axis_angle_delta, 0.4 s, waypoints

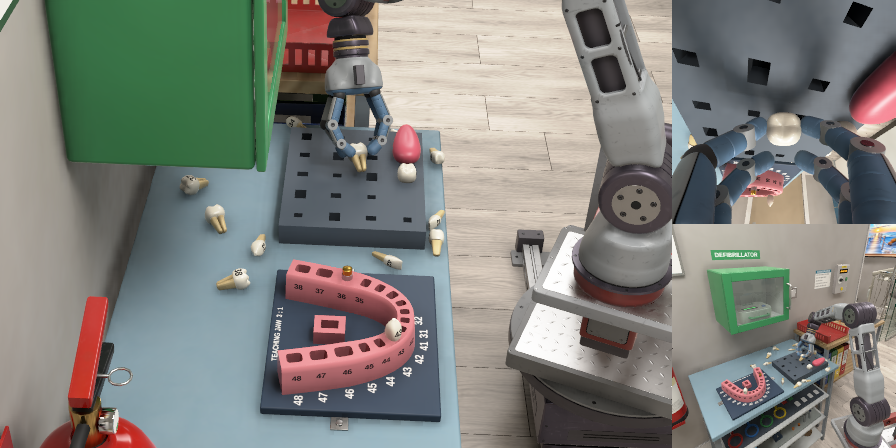R 478 -442 82, 43 31 -85, -60 80 -2, 28, tips 18 -22 147, 18 23 147, -18 18 145, -18 -18 145. Base. Camera 1925 143 1100, -73 -32 -60, -41 91 3

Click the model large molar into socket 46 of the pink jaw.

position: 7.1 4.4 1.7; rotation: -0.46 -0.23 0.86 33.4; gripper: 1.5; thumb: 0.0 0.4 -0.1; index: 0.0 -0.7 -0.2; middle: 0.0 0.0 0.0; ring: 0.0 0.0 0.0
base: 0.0 0.0 0.0
